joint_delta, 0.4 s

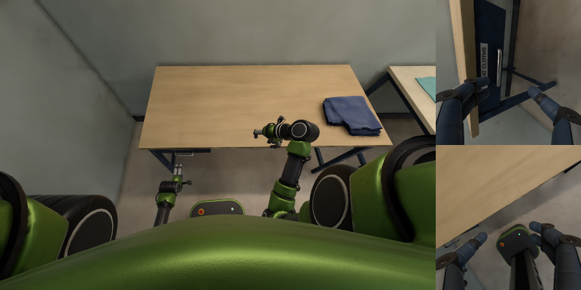R joints 21 -11 134 44 -100 113, 414 -257 1032, 20 0 -98, -49 -87 -10, 70, tips 0 -44 145, 12 42 146, -12 43 147. L joints -4 -30 100 0 -56 1, 369 201 778, 81 -5 -59, -59 4 -81, 64, tips 0 42 145, 12 -40 146, -12 -40 147. Torso joints 722. Base. Camera 92 -5 1706, 42 -3 -91, -8 -100 0

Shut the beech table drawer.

R500500500500500500501t500501500i500500500m500500500 L513440613502396485502t500501500i500499500m500499500 B500500500
